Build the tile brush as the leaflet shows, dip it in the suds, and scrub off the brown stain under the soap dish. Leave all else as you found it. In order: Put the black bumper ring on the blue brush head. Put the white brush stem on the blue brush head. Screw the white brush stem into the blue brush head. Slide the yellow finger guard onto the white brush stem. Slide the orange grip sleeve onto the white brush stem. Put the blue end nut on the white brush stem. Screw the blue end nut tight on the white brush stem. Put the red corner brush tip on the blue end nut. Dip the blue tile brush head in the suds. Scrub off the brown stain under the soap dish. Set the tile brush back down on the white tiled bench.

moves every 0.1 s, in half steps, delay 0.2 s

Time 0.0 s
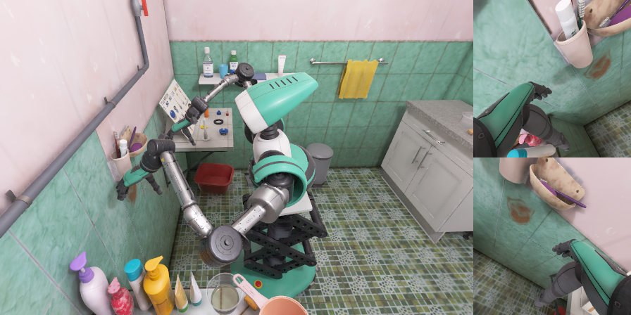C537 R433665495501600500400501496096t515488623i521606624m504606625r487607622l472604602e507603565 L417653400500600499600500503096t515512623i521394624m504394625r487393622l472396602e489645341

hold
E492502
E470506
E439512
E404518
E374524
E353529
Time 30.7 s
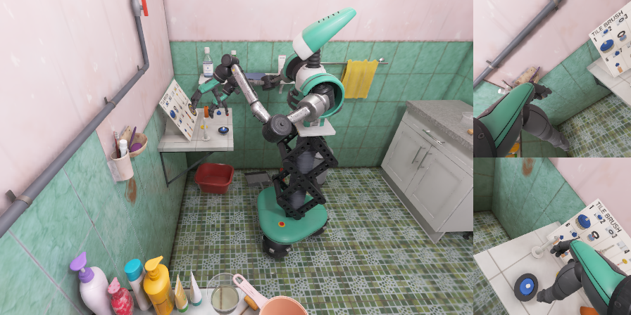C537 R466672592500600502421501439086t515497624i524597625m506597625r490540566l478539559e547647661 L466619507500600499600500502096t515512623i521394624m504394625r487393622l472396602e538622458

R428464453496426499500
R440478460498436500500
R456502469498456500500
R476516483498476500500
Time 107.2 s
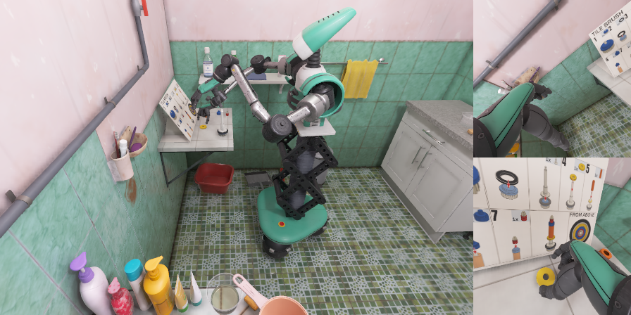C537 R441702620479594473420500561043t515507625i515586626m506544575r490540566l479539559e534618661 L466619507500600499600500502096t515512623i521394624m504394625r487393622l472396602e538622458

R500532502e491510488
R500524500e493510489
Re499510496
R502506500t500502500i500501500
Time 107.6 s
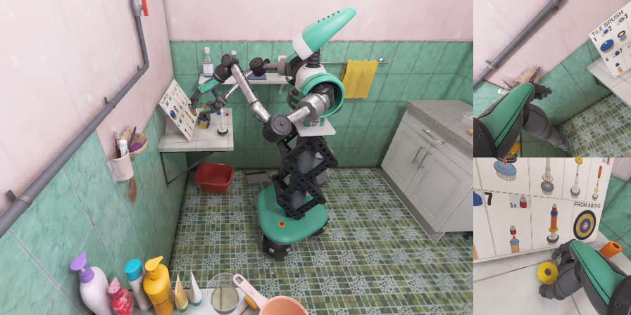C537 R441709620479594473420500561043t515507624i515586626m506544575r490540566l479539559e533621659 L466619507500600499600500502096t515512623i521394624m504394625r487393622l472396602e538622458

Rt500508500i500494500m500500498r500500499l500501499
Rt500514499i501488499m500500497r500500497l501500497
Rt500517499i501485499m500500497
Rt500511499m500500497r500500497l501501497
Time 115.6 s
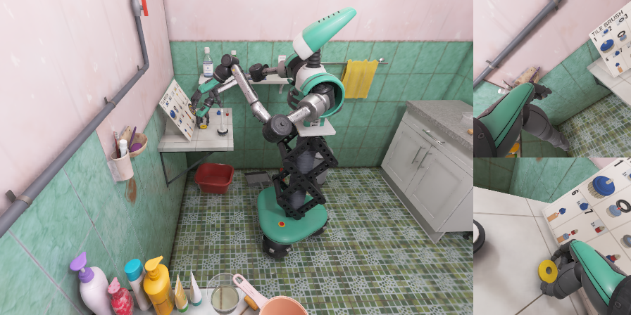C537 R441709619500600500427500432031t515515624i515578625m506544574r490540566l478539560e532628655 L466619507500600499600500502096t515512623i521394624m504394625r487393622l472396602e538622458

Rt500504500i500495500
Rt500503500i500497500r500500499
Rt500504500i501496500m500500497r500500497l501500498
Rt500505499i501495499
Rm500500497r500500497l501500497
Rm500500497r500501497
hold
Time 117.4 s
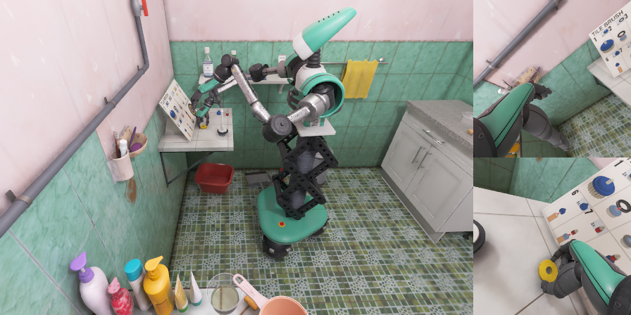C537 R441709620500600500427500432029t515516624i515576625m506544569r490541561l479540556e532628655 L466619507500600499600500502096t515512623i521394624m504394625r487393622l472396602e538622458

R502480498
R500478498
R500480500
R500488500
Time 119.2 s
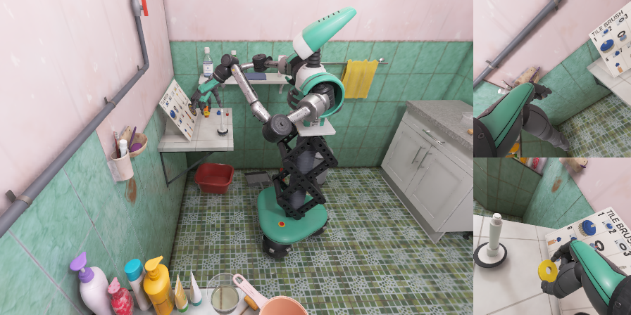C537 R452676612500600500453500412029t515516624i515576625m506544569r490541561l479540556e538613666 L466619507500600499600500502096t515512623i521394624m504394625r487393622l472396602e538622458

R582414445500444498500
R582422445500446498500e505472505
R576438448499450496500
R552482466499466496500
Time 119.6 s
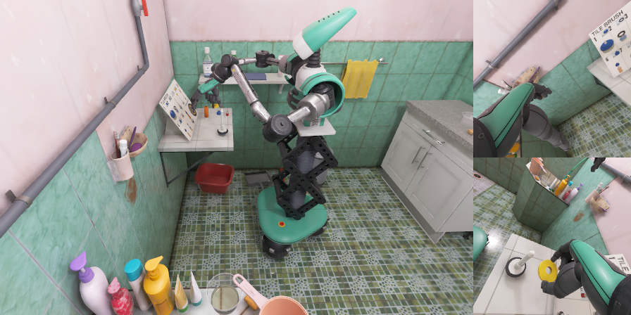C537 R471657601500600500493500400029t515516624i515576625m506544569r490541561l479540556e541608669 L466619507500600499600500502096t515512623i521394624m504394625r487393622l472396602e538622458

R527524482499482496500
R509534494
hold
hold
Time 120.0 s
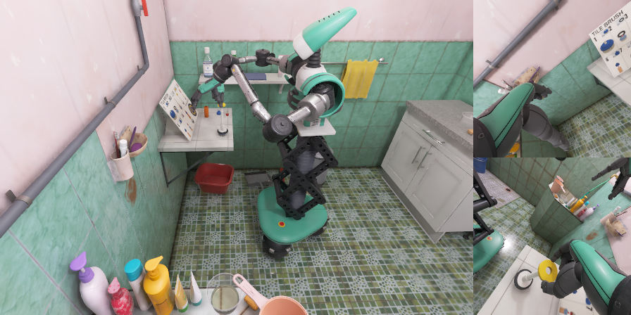C537 R476660597501600500505500400029t515516624i515576625m506544569r490541561l479540556e540608668 L466619507500600499600500502096t515512623i521394624m504394625r487393622l472396602e538622458

hold
hold
hold
R502508498500500502500
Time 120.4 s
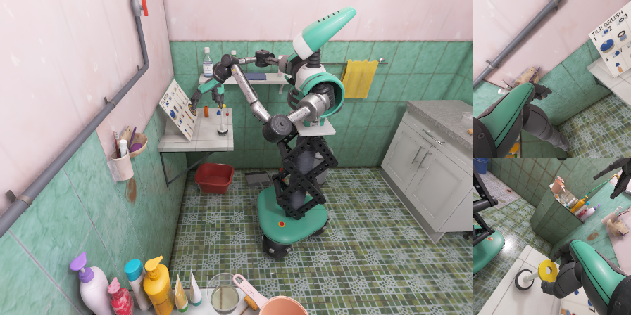C537 R476660597501600500505500400029t515516624i515576625m506544569r490541561l479540556e540608668 L466619507500600499600500502096t515512623i521394624m504394625r487393622l472396602e538622458

R503516495
R503520495
R502520498
R500522500
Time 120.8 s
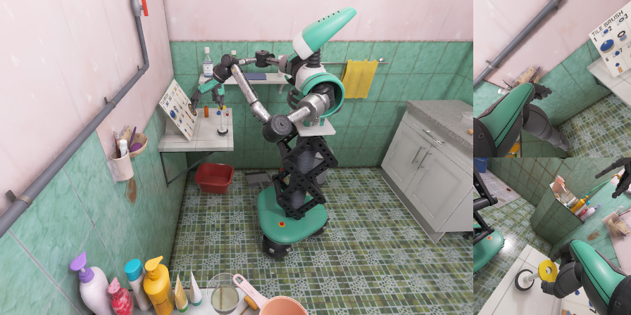C537 R476662597501600500505500400029t515516624i515576625m506544569r490541561l479540556e540609668 L466619507500600499600500502096t515512623i521394624m504394625r487393622l472396602e538622458

R500522500
R500522500
R500520500
R500522500501500494500
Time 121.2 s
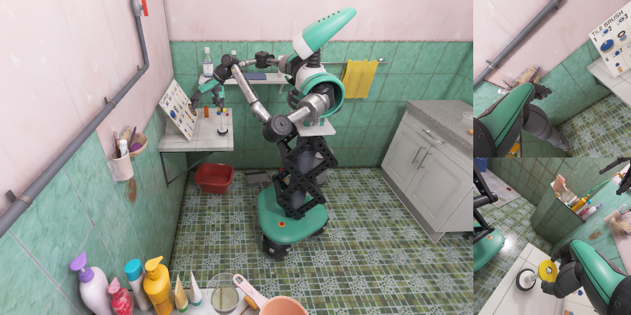C537 R476667596501600500505500400029t515516624i515576625m506544569r490541561l479540556e540611668 L466619507500600499600500502096t515512623i521394624m504394625r487393622l472396602e538622458

R498522500501500487500
R498522500500500482500e479504478
R496522499501500479500
R496522499501500475500
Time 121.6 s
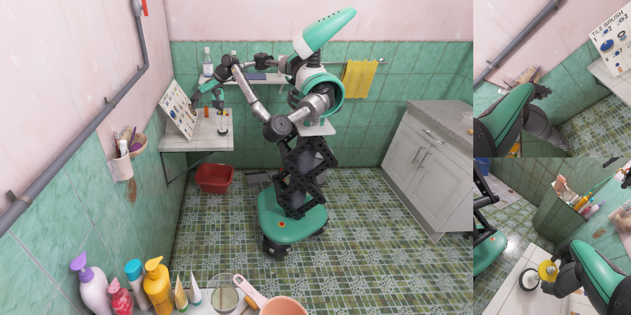C537 R476672597508600501505500400029t515516624i515576625m506544569r490541561l479540556e537613665 L466619507500600499600500502096t515512623i521394624m504394625r487393622l472396602e538622458

R496524499500500473500
R496528501501500475500
R498530500501500477500
R500534500502500483500
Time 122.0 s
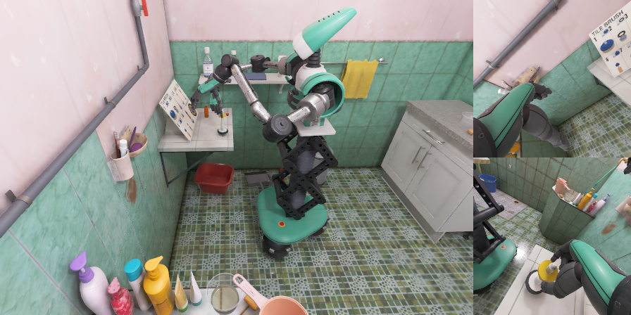C537 R476677597527596502505500400029t515516624i515576625m506544569r490541561l479540556e532616658 L466619507500600499600500502096t515512623i521394624m504394625r487393622l472396602e538622458

R498536500501500487500
R500536500
R500534500
R500528500
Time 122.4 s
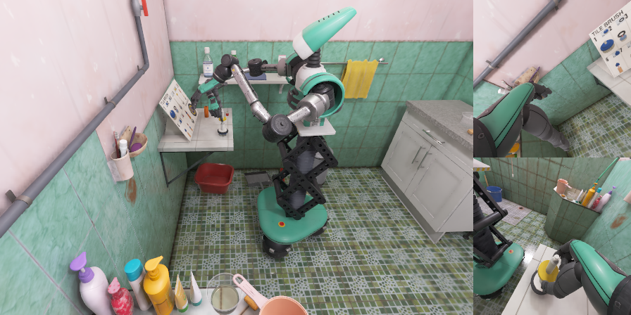C537 R476683596535594502505500400029t515516624i515576625m506544569r490541561l479540556e529620652 L466619507500600499600500502096t515512623i521394624m504394625r487393622l472396602e538622458

R500522500
R502516500
R502512500
R500506500
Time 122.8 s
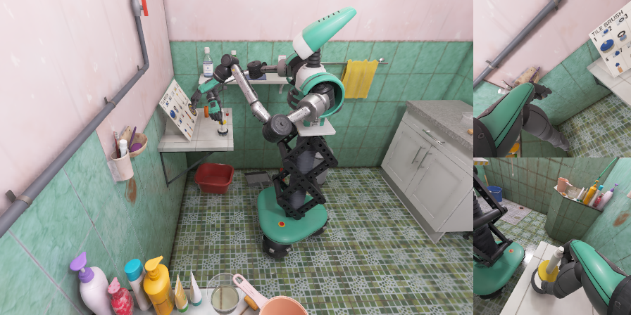C537 R476688596535594502505500400029t515516624i515576625m506544569r490541561l479540556e528622651 L466619507500600499600500502096t515512623i521394624m504394625r487393622l472396602e538622458

hold
hold
Rt500504500i500497500
Rt500501500i500499500
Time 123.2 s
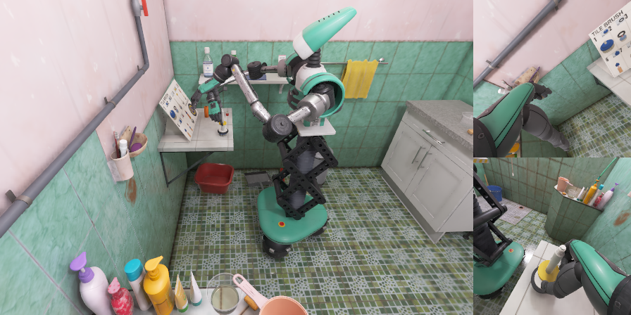C537 R476689596534594502505501400029t515516624i515576625m506544569r490541561l479540556e528623651 L466619507500600499600500502096t515512623i521394624m504394625r487393622l472396602e538622458

Rt500499500i500501500
Rt500498500i500501500
Rt500498500i500502500
Rt500497500i500502500
Rt500494500i500506500m500500501r500500501l500500501
Rt500493500i500508500m500500503r500500502l500500502
Rt500495500m500500504r500499503l500499502
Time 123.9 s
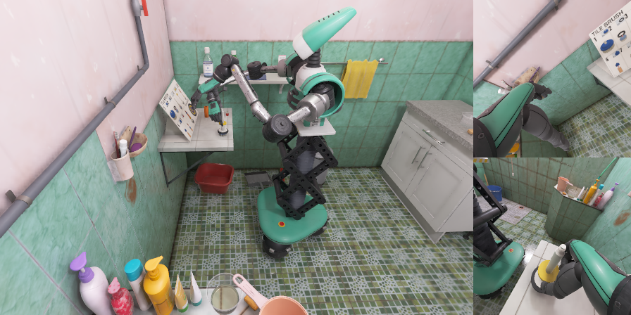C537 R476689596534594502505501400035t515512624i515580626m506544569r490541561l478540556e528623651 L466619507500600499600500502096t515512623i521394624m504394625r487393622l472396602e538622458

Rm500500504r500499503l501499502
R500496500r500500502l500500502
R494484499r500500502e495486497
R485466499m500500501l500500501
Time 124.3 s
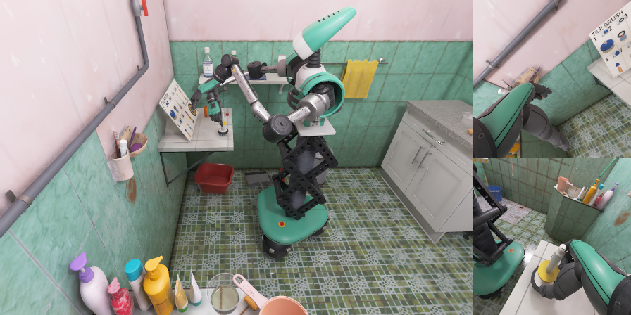C537 R476689596535594502505501400043t515507624i515586626m506544573r490540565l479539558e528623651 L466619507500600499600500502096t515512623i521394624m504394625r487393622l472396602e538622458

R485444499
R491426498
R498408498
R500398500e503456514
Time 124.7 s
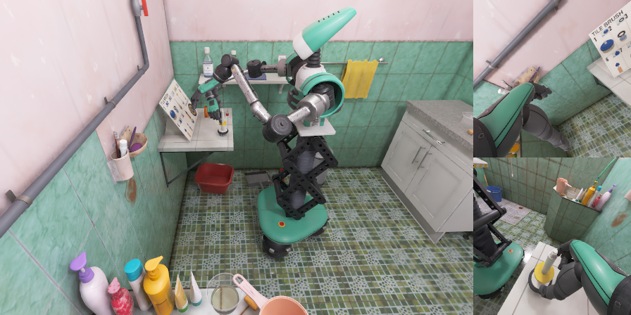C537 R473681596534594502505501400043t515507624i515586626m506544574r490540566l478539559e527618651 L466619507500600499600500502096t515512623i521394624m504394625r487393622l472396602e538622458

R500402500e502456510
R500416500e503464505
R500450500e500480502
R500480500
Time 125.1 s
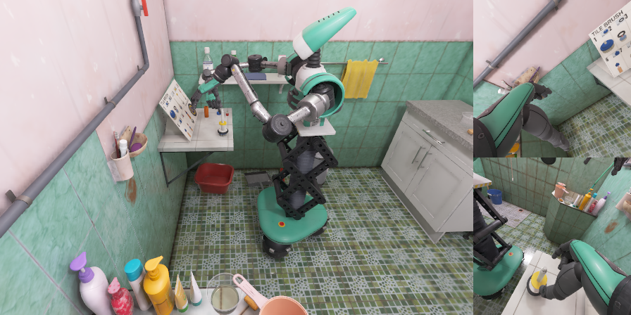C537 R473662596534594502505501400043t515507624i515586626m506544574r490540566l478539559e528610653 L466619507500600499600500502096t515512623i521394624m504394625r487393622l472396602e538622458

hold
hold
hold
Ri501501500m500500501
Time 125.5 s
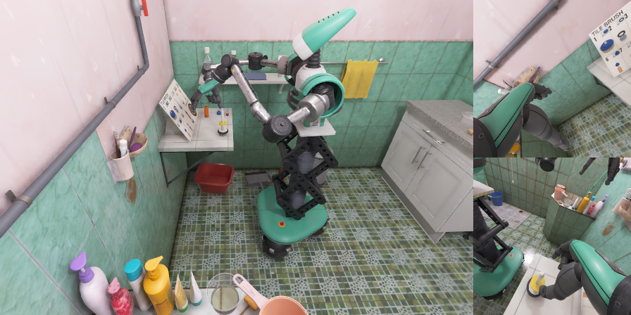C537 R473658596534594503505501400043t515507624i515586626m506544574r490540566l478539559e528609653 L466619507500600499600500502096t515512623i521394624m504394625r487393622l472396602e538622458

Rt500495501i502506501m500501512
Rt500489500i505512500m499512532
Rt500484499i506513500m499541547
Rt500486498i507513498m500554538
Rt500491498m501549517
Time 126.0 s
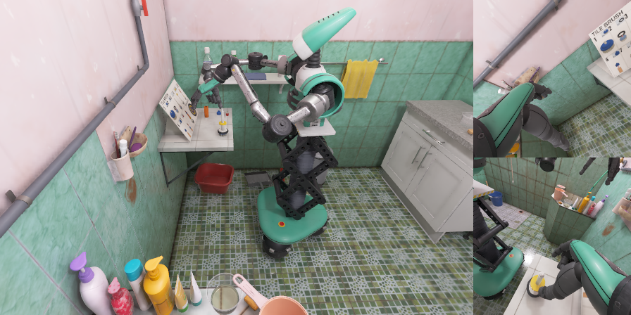C537 R473658596535594503505501400065t515497625i519598626m505555608r490540566l478539559e528609653 L466619507500600499600500502096t515512623i521394624m504394625r487393622l472396602e538622458

Rm501528502
Rm501512499
hold
hold
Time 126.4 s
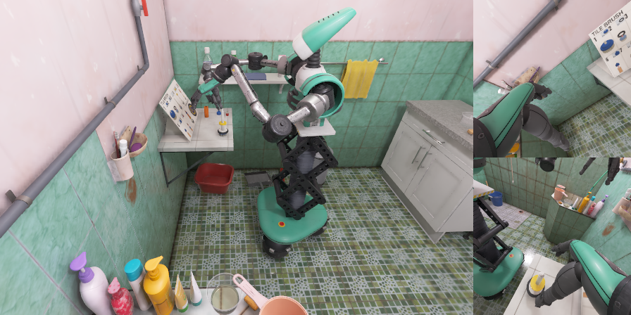C537 R473658596535594503505501400096t515488623i524604625m506604625r490540566l478539559e528609653 L466619507500600499600500502096t515512623i521394624m504394625r487393622l472396602e538622458

hold
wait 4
R489490525498510502500t500509502i500497501m500496500
R477486552499522506500t500514501i500491500m500491500
R464502584501540512500t500516501i500489500m500488500
